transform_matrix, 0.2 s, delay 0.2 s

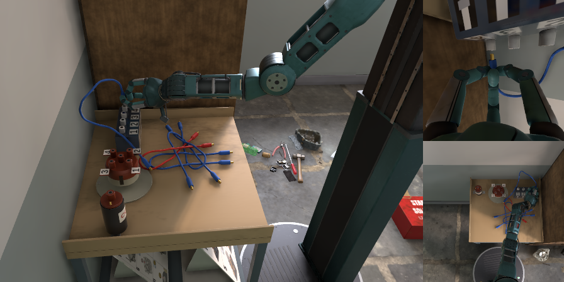R 625 -346 138, 80 -54 -27, 58 59 56, 8, tips 0 -12 152, 11 6 150, 11 -6 130. Base. Camera 659 632 705, -26 -74 -62, -96 29 5
matrix: 0.142 0.584 0.799 0.625 0.605 0.588 -0.537 -0.346 -0.784 0.560 -0.269 0.138; gripper: 0.008; thumb: 0.000 -0.012 0.152; index: 0.011 0.006 0.150; middle: 0.011 -0.006 0.130
base: 0.000 0.000 0.000

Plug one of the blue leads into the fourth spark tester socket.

matrix: 0.144 0.583 0.799 0.625 0.604 0.588 -0.538 -0.346 -0.784 0.560 -0.268 0.124; gripper: 0.013; thumb: 0.000 0.014 0.135; index: -0.016 -0.009 0.128; middle: 0.012 -0.007 0.131
